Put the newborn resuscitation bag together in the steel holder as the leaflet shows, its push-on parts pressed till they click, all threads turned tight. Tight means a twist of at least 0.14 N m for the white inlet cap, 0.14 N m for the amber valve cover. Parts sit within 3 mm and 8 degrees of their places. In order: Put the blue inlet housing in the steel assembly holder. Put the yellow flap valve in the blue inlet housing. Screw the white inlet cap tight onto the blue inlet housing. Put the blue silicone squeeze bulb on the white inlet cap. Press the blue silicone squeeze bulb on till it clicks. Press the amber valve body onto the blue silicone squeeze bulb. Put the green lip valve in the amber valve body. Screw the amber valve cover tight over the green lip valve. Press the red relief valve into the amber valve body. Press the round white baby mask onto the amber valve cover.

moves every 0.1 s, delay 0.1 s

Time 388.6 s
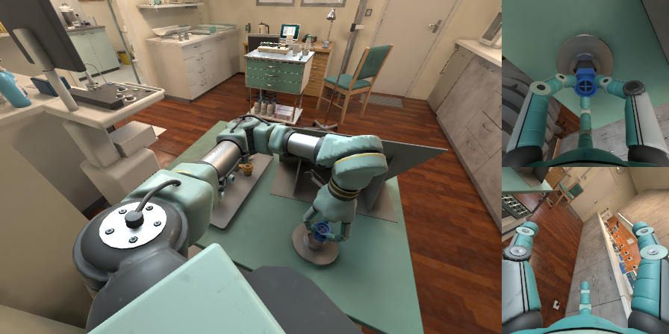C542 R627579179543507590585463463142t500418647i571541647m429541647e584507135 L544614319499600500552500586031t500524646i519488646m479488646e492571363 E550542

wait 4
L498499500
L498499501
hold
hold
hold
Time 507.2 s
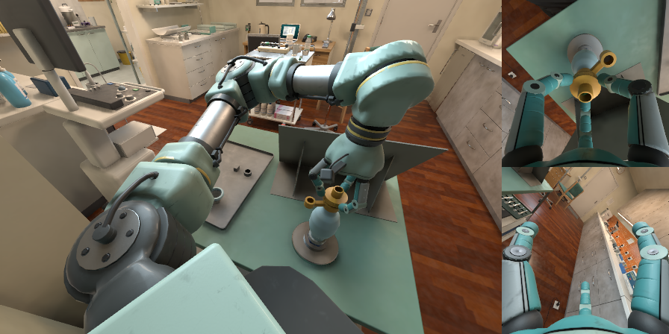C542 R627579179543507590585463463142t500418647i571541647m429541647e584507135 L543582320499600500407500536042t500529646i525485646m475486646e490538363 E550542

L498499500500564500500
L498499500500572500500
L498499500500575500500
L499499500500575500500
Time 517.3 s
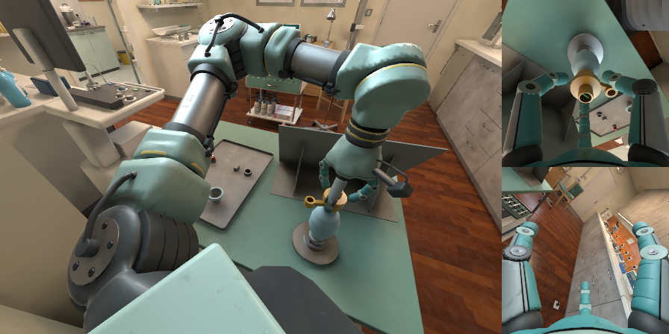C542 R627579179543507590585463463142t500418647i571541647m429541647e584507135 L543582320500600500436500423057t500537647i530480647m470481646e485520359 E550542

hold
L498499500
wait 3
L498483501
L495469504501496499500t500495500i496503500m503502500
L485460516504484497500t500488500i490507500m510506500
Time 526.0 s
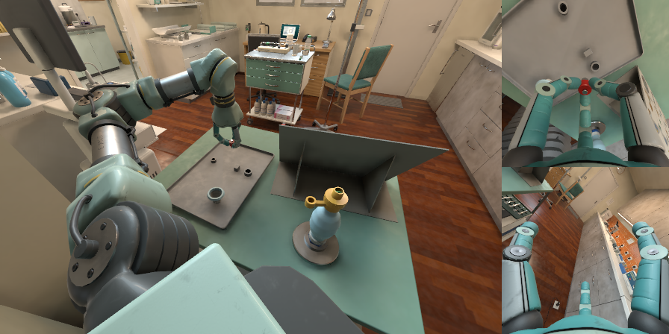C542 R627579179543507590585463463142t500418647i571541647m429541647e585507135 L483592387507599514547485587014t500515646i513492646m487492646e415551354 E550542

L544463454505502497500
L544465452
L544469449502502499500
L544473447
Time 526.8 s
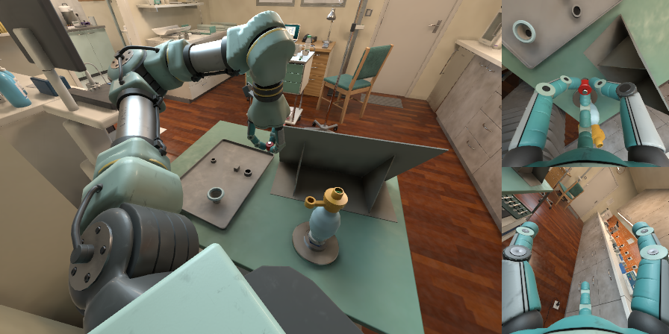C542 R627579179543507590585463463142t500418647i571541647m429541647e585507135 L511574355510598518550479584014t500515646i513492646m487492646e437534362 E550542

L538496438491502505500e564479506
L537501437490502505500
L534504439489502505500
L529506445489501505500
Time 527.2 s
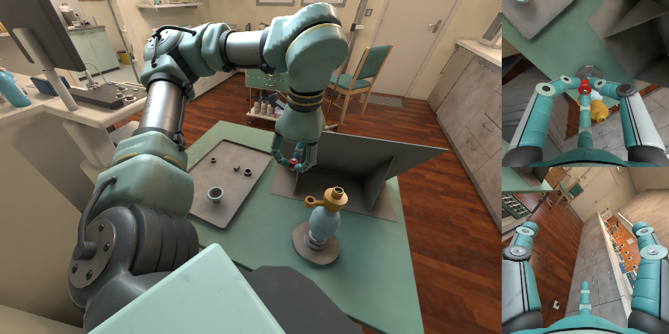C542 R627579179543507590585463463142t500418647i571541647m429541647e584507135 L523573335505599510552489585014t500515646i513492646m487492646e457525364 E550542

L523506455490501504500
L514504471493501503500
hold
hold
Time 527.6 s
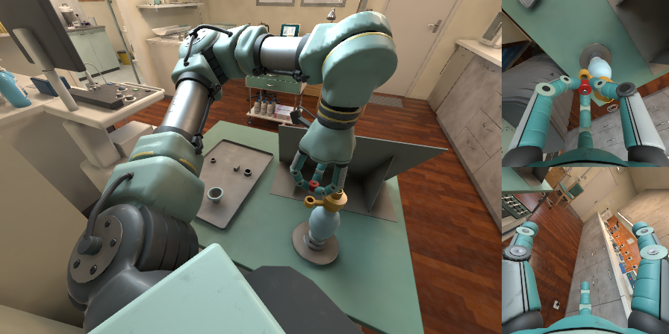C542 R627579179543507590585463463142t500418647i571541647m429541647e584507135 L530575321499600500554500584014t500515646i513492646m487492646e474525363 E550542

hold
hold
L499499500
hold
hold
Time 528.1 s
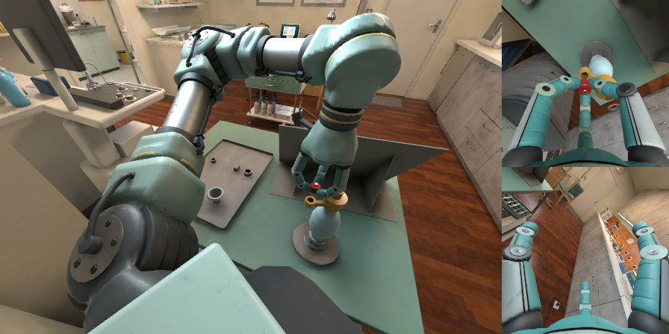C542 R627579179543507590585463463142t500418647i571541647m429541647e584507135 L530575321499600499554501584014t500515646i513492646m487492646e475525363 E550542

L498499501
hold
hold
hold
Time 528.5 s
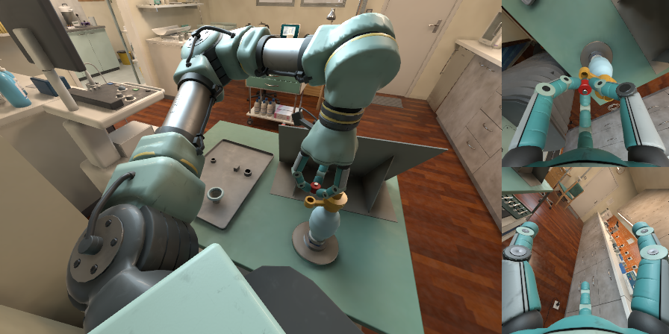C542 R627579179543507590585463463142t500418647i571541647m429541647e584507135 L530575321499600499554501584014t500515646i513492646m487492646e475525363 E550542

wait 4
L498507499
L498513499
L497517499i477515484
L498515500
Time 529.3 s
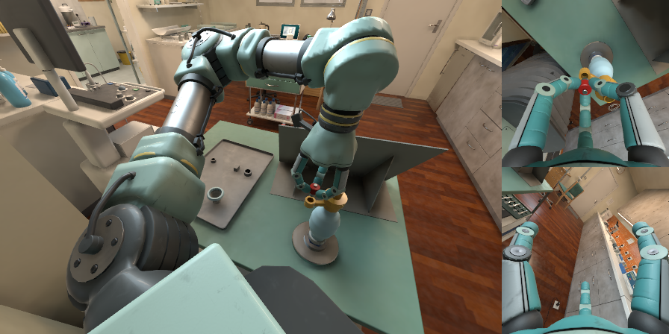C542 R627579179543507590585463463142t500418647i571541647m429541647e584507135 L530577321499600499554501584014t500515646i513492646m487492646e475526364 E550542

L498513500
L498512500
hold
hold
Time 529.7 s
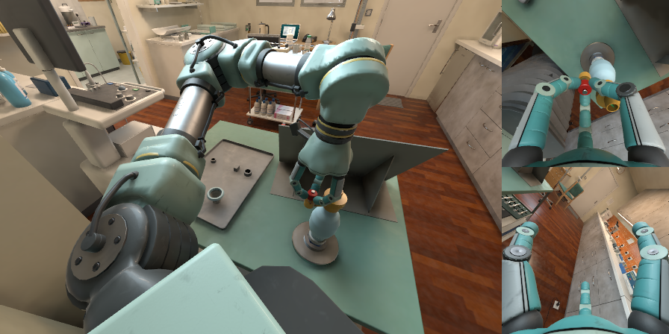C542 R627579179543507590585463463142t500418647i571541647m429541647e584507135 L530581320499600499554501584014t500514646i514492646m487492645e476529364 E550542

hold
hold
L499507501t500474483i469519474m531519474
L499511500t500472481i467520472m532520472
L499516500i467520472m533520472
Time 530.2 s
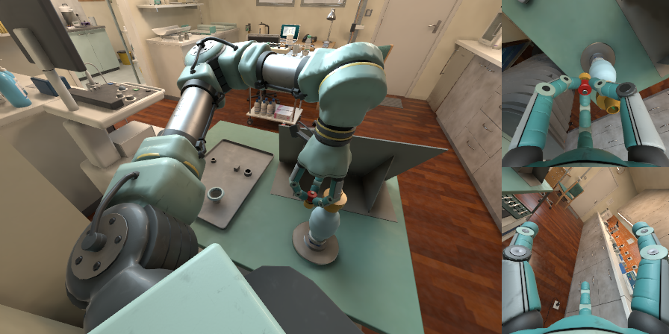C542 R627579179543507590585463463142t500418647i571541647m429541647e584507135 L530582321499600499554501584014t500514646i514492645m487492645e476530365 E550542

L499517500
L500516501
L500512501500500500500
L500508501
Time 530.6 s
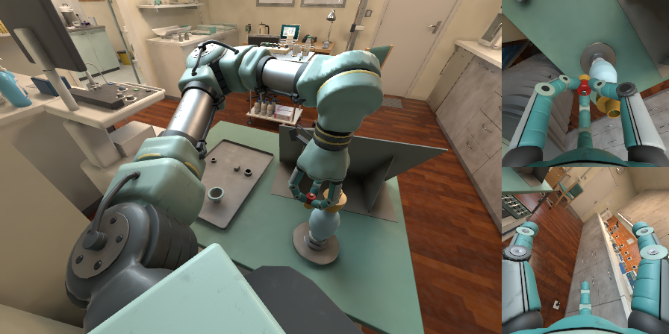C542 R627579179543507590585463463142t500418647i571541647m429541647e585507135 L530584321500600500554500584013t500513645i514491645m488491645e476531366 E550542

L500503501
L500498501
L499494501
L499494500
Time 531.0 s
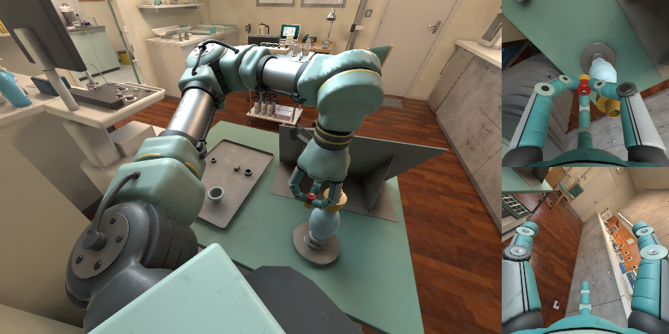C542 R627579179543507590585463463142t500418647i571541647m429541647e585507135 L530584321500600500554500584014t500513645i514491645m488491645e476531365 E550542

hold
hold
hold
hold
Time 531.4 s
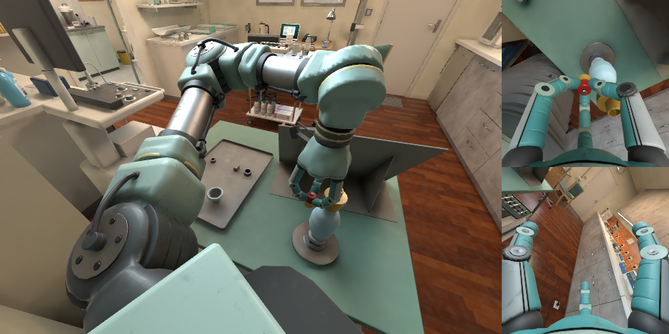C542 R627579179543507590585463463142t500418647i571541647m429541647e584507135 L530583320499600499554501584014t500514645i514491645m488491645e476530365 E550542

hold
L499500501
L498502501t500479487i473516481m526516480
L498502500t500492496i490506495m510506495
Lt500501500i501500500m499500500
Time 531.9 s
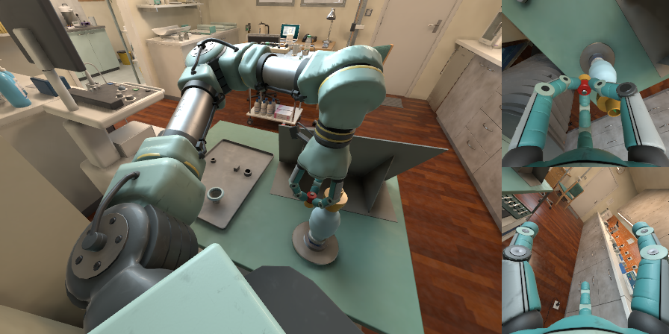C542 R627579179543507590585463463142t500418647i571541647m429541647e584507135 L530583321500600500554501584014t500514645i514491645m488492645e476530365 E550542

Lt500502500i502499500m498499500
L499500500t500503500i502499500m498498500
Lt500503500i503498500m497498500
hold
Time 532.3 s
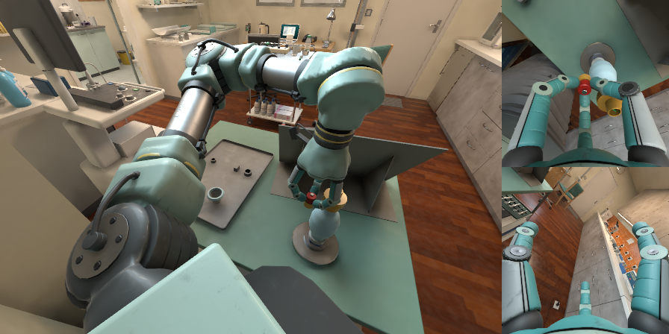C542 R627579179543507590585463463142t500418647i571541647m429541647e584507135 L530583320500600500554501584020t500517645i516490646m485490646e476530365 E550542

Lt500503500
Lt500503500m497499500
L498499500t500503501i501500501m497500501
Lt500503501i502500501
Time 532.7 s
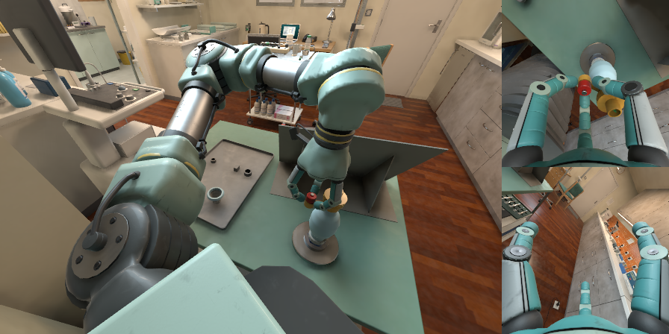C542 R627579179543507590585463463142t500418647i571541647m429541647e584507135 L530584320500600500554501584027t500521646i519489646m482488646e476531365 E550542

hold
Lm499500500
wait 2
L497484503501499499500t500508500i507495500m493496500
L493470509502498498500t500517500i515491500m486491500
L485462524505494495500t500518500i516491500m484491500
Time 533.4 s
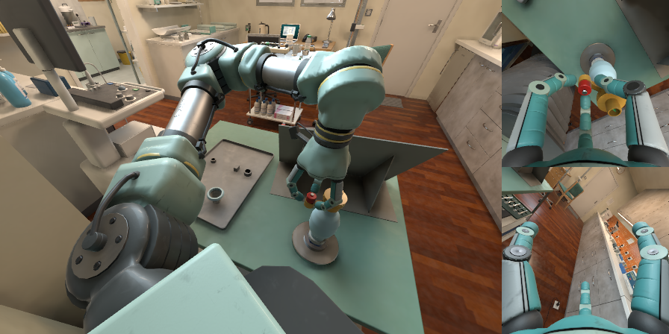C542 R627579179543507590585463463142t500418647i571541647m429541647e584507135 L530582321500600500554500584037t500527647i523487647m477487646e476530365 E550542

L474465540508489493500
L464476552510485491500
L456487556509483491500
L450504550507483493500
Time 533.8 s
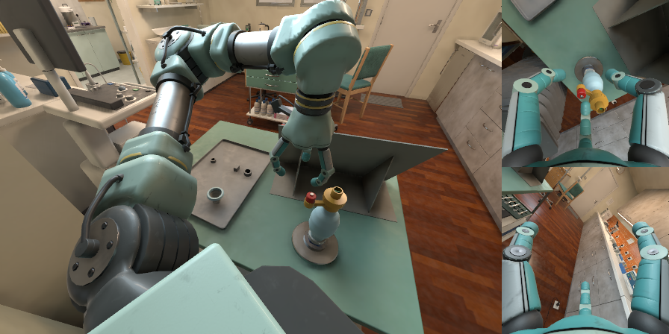C542 R627579179543507590585463463142t500418647i571541647m429541647e584507135 L523572333507599508543490590068t500542647i536479647m464479646e462526364 E550542

L445518541504484496500
L443532529501485499500
L442540521499485501500
L443544517498486502500
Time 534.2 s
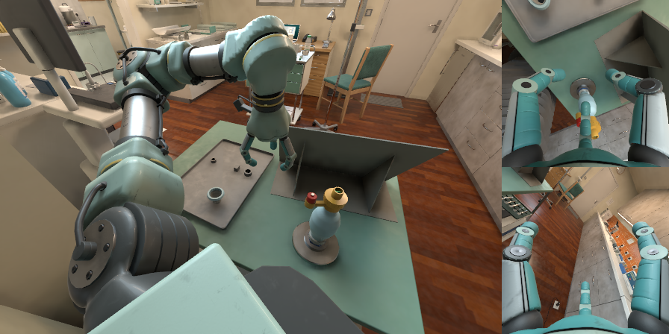C542 R627579179543507590585463463142t500418647i571541647m429541647e584507135 L506577347510599514526484595069t500542647i537479647m463479646e439534363 E550542

L443546515497486503500
L443546515497487503500
L442546514497487503500
L443546515498487503500
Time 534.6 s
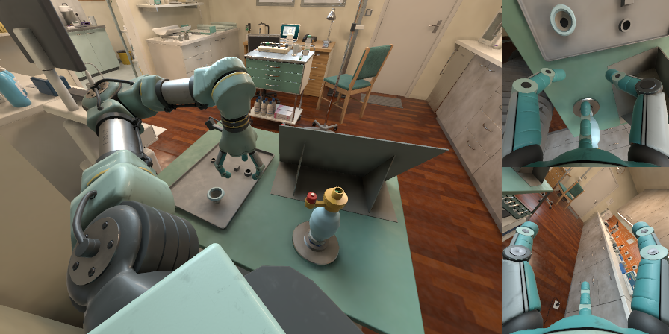C542 R627579179543507590585463463142t500418647i571541647m429541647e585507135 L489592352506599511511488599069t500542647i537479647m463479646e420547357 E550542

L444545514498487502500
L450540512498488502500e459528463
L458532510499490502500e469523469
L473520506
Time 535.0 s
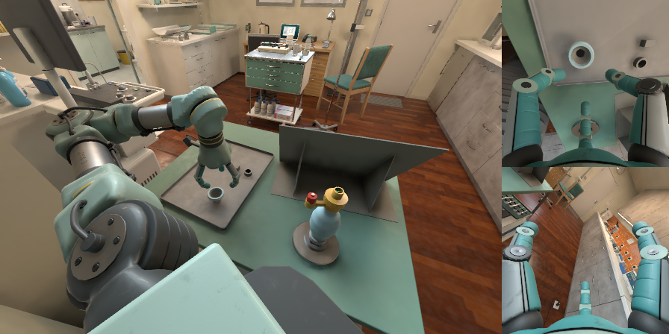C542 R627579179543507590585463463142t500418647i571541647m429541647e585507135 L472607357502600509498491600069t500542647i537479647m463479646e403558345 E550542

L486510503
hold
hold
hold
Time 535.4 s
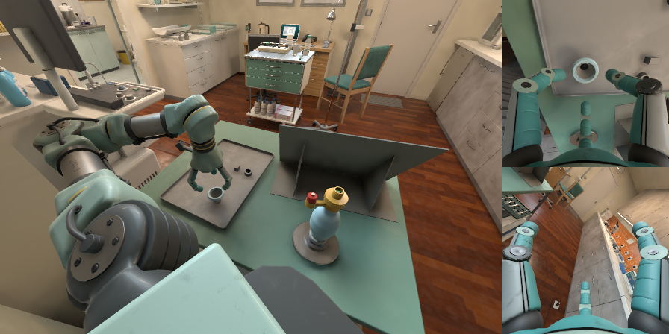C542 R627579179543507590585463463142t500418647i571541647m429541647e585507135 L467610358500600509494491599069t500542647i537479647m463479646e398562340 E550542

hold
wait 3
L500509501497499500500
L500520503495499500500
L500529504493499500500
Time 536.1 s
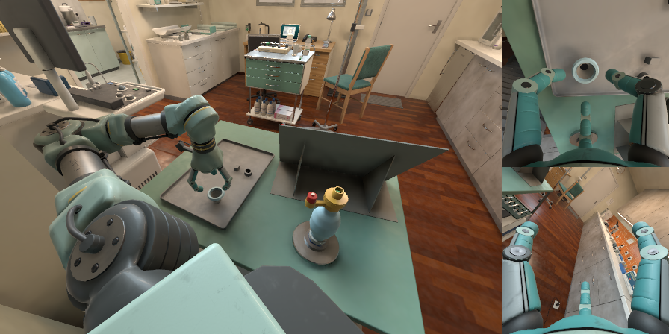C542 R627579179543507590585463463142t500418647i571541647m429541647e585507135 L467612358500600508494492599069t500542647i537479647m463479646e398562340 E550542

L500530504493500500500
L499528503494500500500
L499524501
L499521500
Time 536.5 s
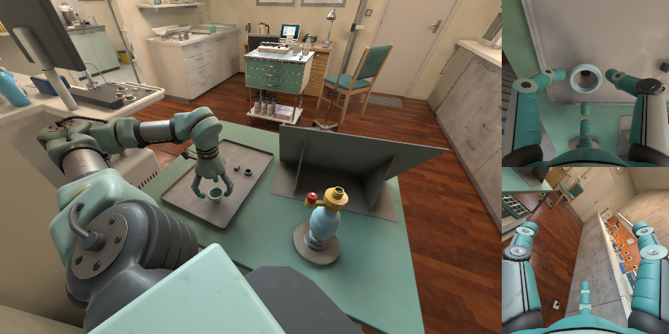C542 R627579179543507590585463463142t500418647i571541647m429541647e585507135 L467621359500600500494500600069t500542647i537479647m463479646e399562341 E550542

L499519499t500496500i496502500m504502500
L499514499t500497499i496502499
L499509500t500492499i490506498m510505498
L500505500t500495500i496502500m504502500
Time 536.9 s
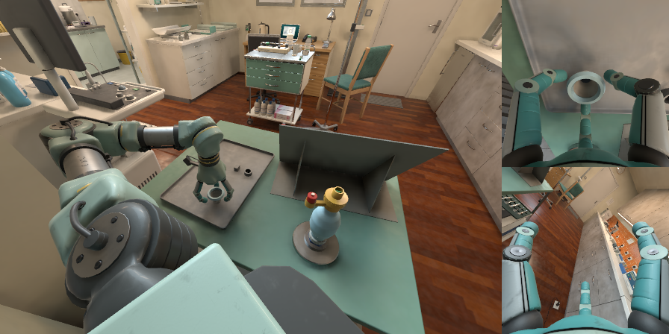C542 R627579179543507590585463463142t500418647i571541647m429541647e585507135 L467627359500600500494500600062t500539646i534481646m466481646e400562341 E550542

L500503500t500497500i496502500m504502500
L500503499t500492499i491505498m509505498
L499503499t500496501i497502501m503502501
L499503499t500497501i498501501m502501501
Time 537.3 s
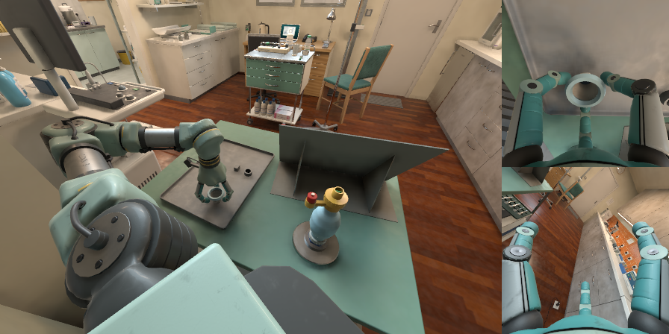C542 R627579179543507590585463463142t500418647i571541647m429541647e585507135 L467629360500600500493500600046t500532646i526485645m474485645e400562342 E550542

L499503500t500499500i498501500m503502500
L499503500t500489497i486508495m514508495
Lt500485495i481511492m519511492
L499501499t500501501i503498501m497498501
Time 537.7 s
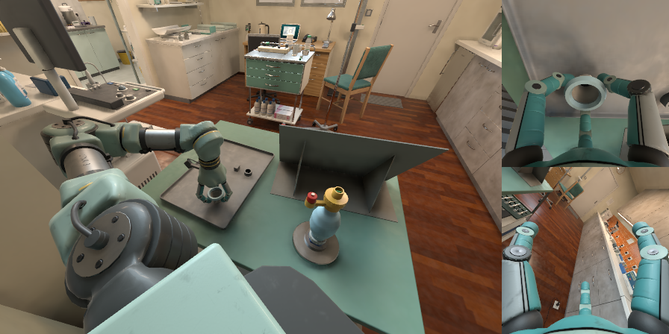C542 R627579179543507590585463463142t500418647i571541647m429541647e585507135 L467630360500600500494500600032t500526645i520489644m480489644e400562342 E550542

Li509495503m491495503
Lt500502501i503498502m497499502
Lt500492498i490506497m510506497
Lt500485495i480511492m520511492
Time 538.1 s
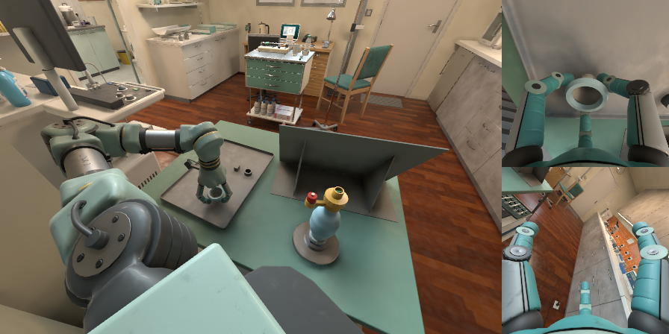C542 R627579179543507590585463463142t500418647i571541647m429541647e585507135 L467631360500600500494500600038t500528646i523487646m477487646e400562342 E550542

Lt500497501i498501501m503501501
Lt500499500i499501500m502501500
Lt500493498i491505496m509506496
Lt500487493i482511489m518511489
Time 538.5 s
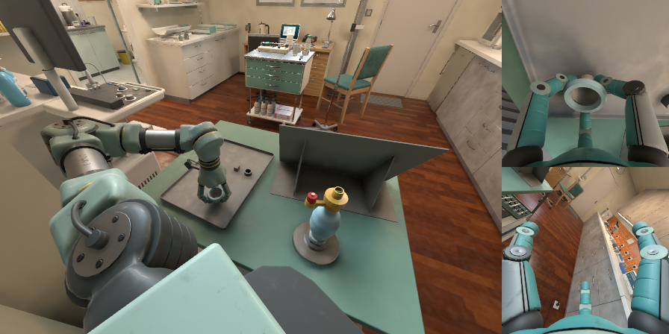C542 R627579179543507590585463463142t500418647i571541647m429541647e585507135 L467631359500600500494500600029t500523646i519489646m481489646e400562342 E550542

Lt500487494i483510490
Lt500486494i483511491m518511490
Lt500487495m517511491
hold
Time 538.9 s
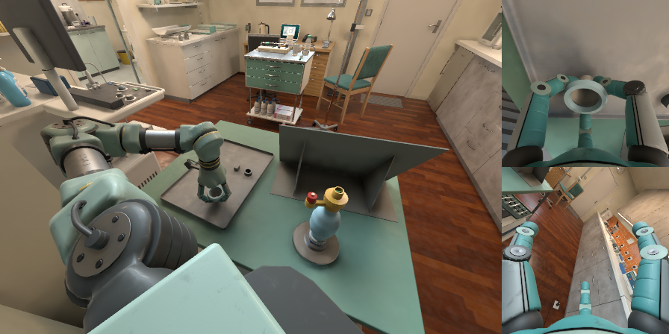C542 R627579179543507590585463463142t500418647i571541647m429541647e585507135 L467631359500600500494500600024t500521645i517490645m483490645e400562342 E550542

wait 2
L500484500e499502499
L502468499e500501500
L512453497501499499500e505498506
L523448495502498498500
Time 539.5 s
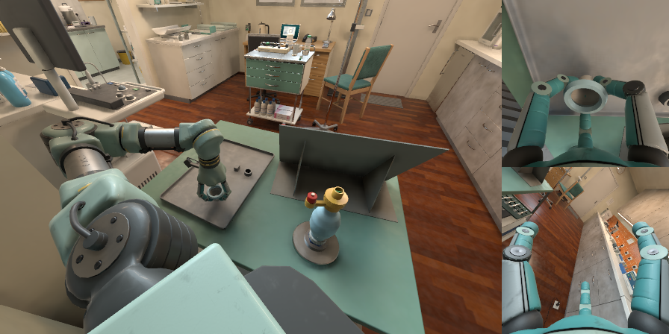C542 R627579179543507590585463463142t500418647i571541647m429541647e585507135 L467627360500600500493500600024t500521645i517490645m483490645e400562341 E550542

L537448492504496496500
L547451491505495496500
L554453490505494495500
L556454489505494495500
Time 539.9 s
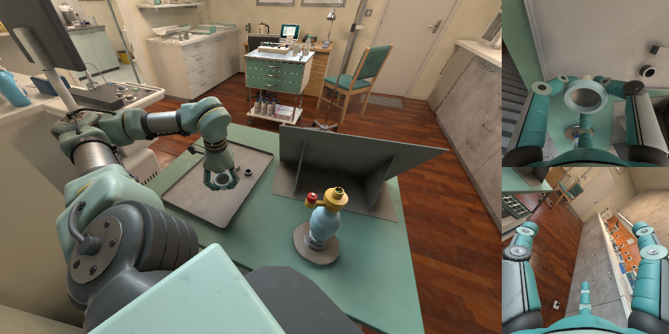C542 R627579179543507590585463463142t500418647i571541647m429541647e585507135 L477611358503600503490497599024t500521645i517490645m483490645e406558347 E550542

L556454489504494494500
L556455488504494494500
L556455488504494494500
L556455488505494494500e556458519
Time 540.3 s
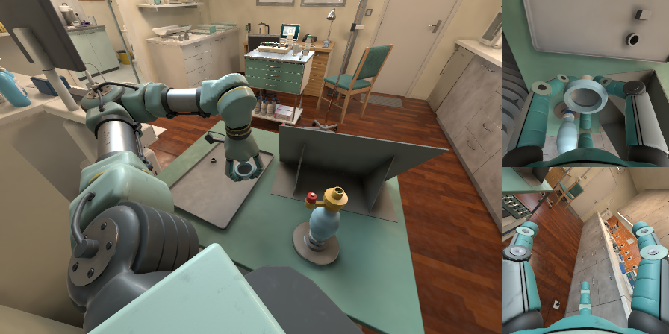C542 R627579179543507590585463463142t500418647i571541647m429541647e585507135 L495597355508599509483492598024t500521645i517490645m483490645e421548357 E550542

L556455487504494494500
L556455485503494494500
L556458480501494495500
L555461474498494497500
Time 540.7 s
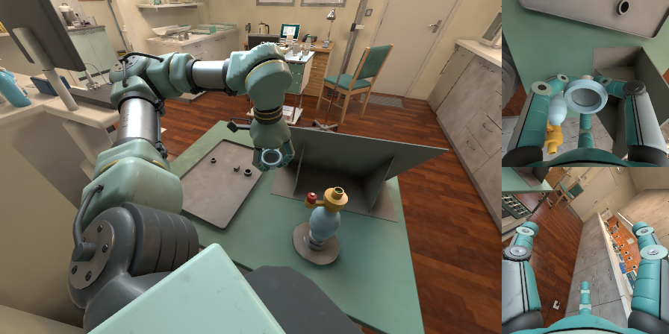C542 R627579179543507590585463463142t500418647i571541647m429541647e584507135 L513583351513598515476489596024t500521645i517490645m483490645e439534363 E550542

L553467465494493500500
L550472457491493502500
L545479449487492504500
L539484445485493506500
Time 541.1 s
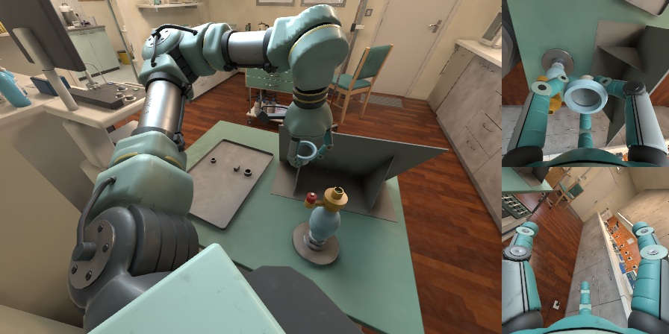C542 R627579179543507590585463463142t500418647i571541647m429541647e584507135 L530572341513598511469493595024t500521645i517490645m483490645e460524363 E550542

L531490448484493507500e555492493
L523495456486495507500
L513498471490497504500
Lm516512491
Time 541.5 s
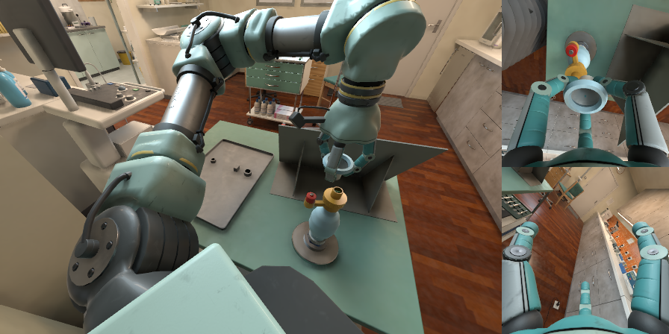C542 R627579179543507590585463463142t500418647i571541647m429541647e584507135 L541568324505600497461505592024t500521645i517490645m483490645e478520361 E550542

hold
L498499499499500500500
hold
hold
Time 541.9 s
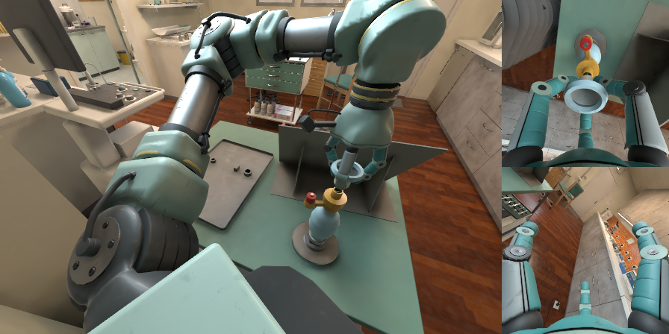C542 R627579179543507590585463463142t500418647i571541647m429541647e584507135 L543568320504600492460509591024t500522645i516490645m483491645e481521361 E550542

hold
hold
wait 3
Li485511491m517511490
L498499501
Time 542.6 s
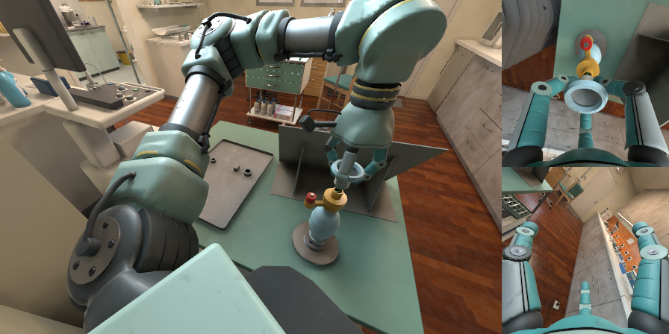C542 R627579179543507590585463463142t500418647i571541647m429541647e584507135 L543568320503600492460509591024t500522645i516490645m483491645e481521360 E550542

hold
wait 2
L498506500
L498513499500500499500
L498517499
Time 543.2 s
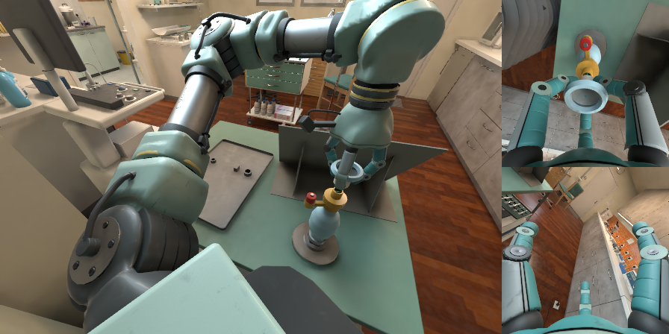C542 R627579179543507590585463463142t500418647i571541647m429541647e584507135 L543569320504600492460509591024t500522645i516490645m483491645e481521361 E550542

L498516499
L498513500
L498512500
L498511500
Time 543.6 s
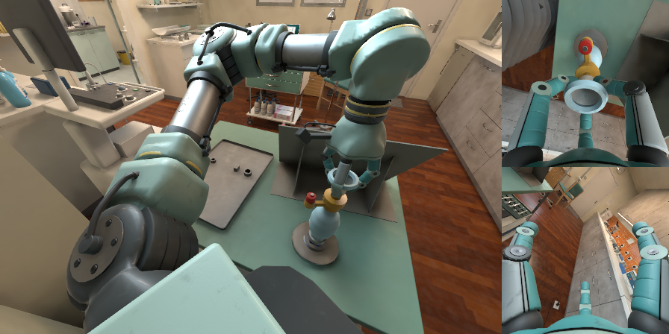C542 R627579179543507590585463463142t500418647i571541647m429541647e584507135 L543574319504600492460509591024t500522645i516490645m483491645e481524362 E550542

L498511500
hold
hold
hold
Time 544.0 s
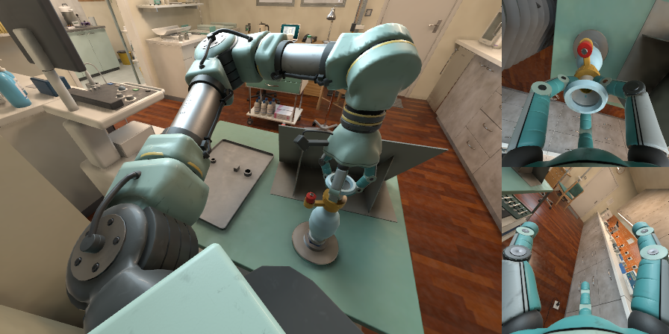C542 R627579179543507590585463463142t500418647i571541647m429541647e584507135 L543578320504600492460509591024t500522645i516490645m483491645e481527363 E550542

hold
L499504500t500484493i482514489m521513487
L499509500t500478489i475517483m527517481
L498513500t500477488i474518481m528517479
L498516500m527517480
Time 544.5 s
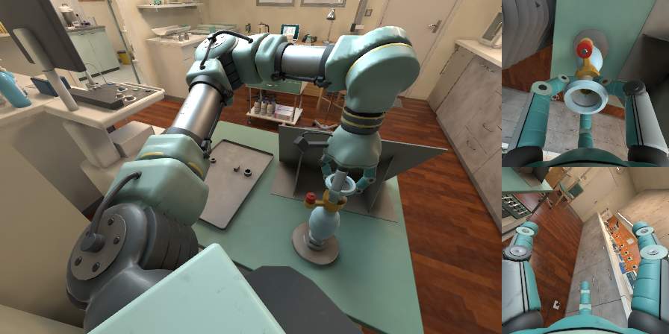C542 R627579179543507590585463463142t500418647i571541647m429541647e584507135 L543578320505600492460509591023t500521645i516491644m484491644e482527363 E550542

Li473515481m528516481
Lm527516482
L498508502
L498503501
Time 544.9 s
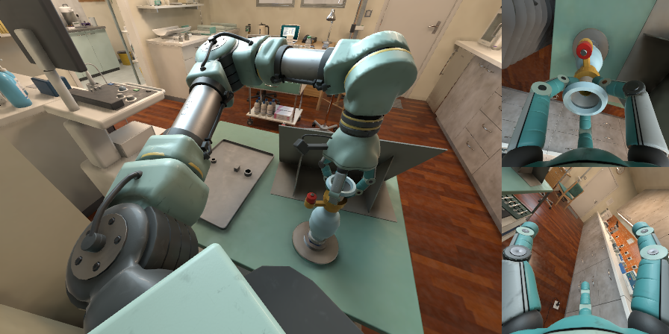C542 R627579179543507590585463463142t500418647i571541647m429541647e585507135 L543579320505600492460509591022t500520644i515490643m484490644e482528364 E550542

L498498501
L498494500
L498494500
hold
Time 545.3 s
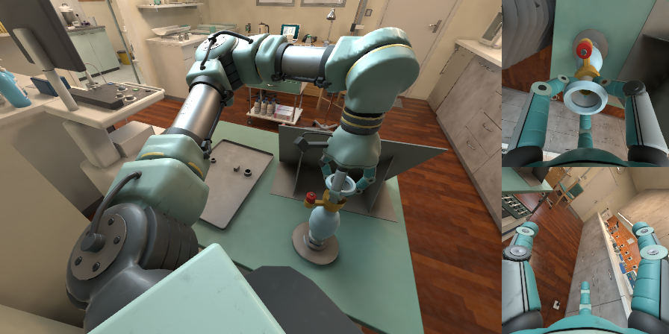C542 R627579179543507590585463463142t500418647i571541647m429541647e584507135 L543578320504600492460509591022t500520644i516490644m484490644e482527363 E550542

L498495499
hold
hold
hold
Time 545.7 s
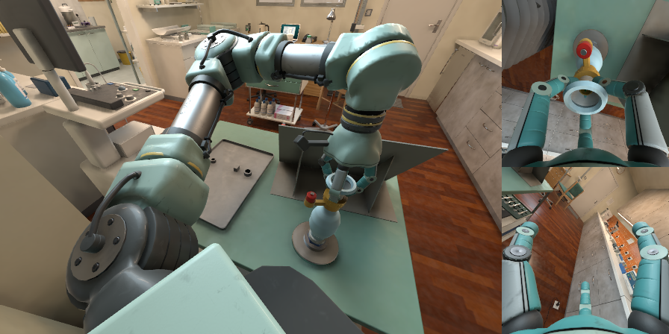C542 R627579179543507590585463463142t500418647i571541647m429541647e584507135 L543578319504600492460509591022t500520644i516490644m484490644e482527363 E550542

hold
L498501500500498499500
L498504500500496499500t500483492i479513487m522513487
Lt500494498i492505497m508505497
Lt500501500i501500500m499500500
Lt500502500i502499500m498499500
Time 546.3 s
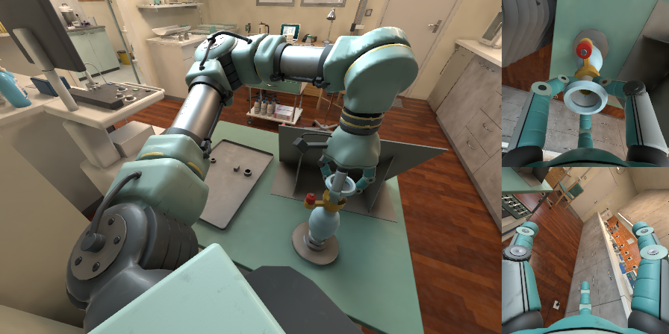C542 R627579179543507590585463463142t500418647i571541647m429541647e584507135 L543579319505600492458510590023t500521644i516490644m483490645e481528363 E550542

Lt500503500i502498500m498499500
Lt500504500i503498500m497498500
Lt500515501i513492501m487492501
Lt500521501i519490501m482490501
